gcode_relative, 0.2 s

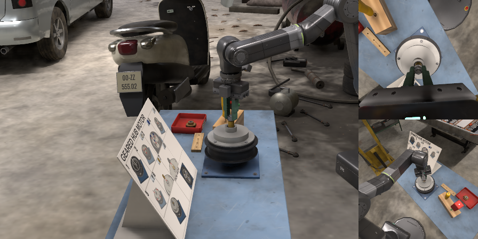R 596 -95 184, 0 0 -100, -58 82 0, 18. Base. Camera 1152 1338 806, -24 -89 -38, -96 27 -4

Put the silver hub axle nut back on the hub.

G91 G1 X0.0 Y0.0 Z0.0 A0.1 B0.0 C-0.2 S0.0
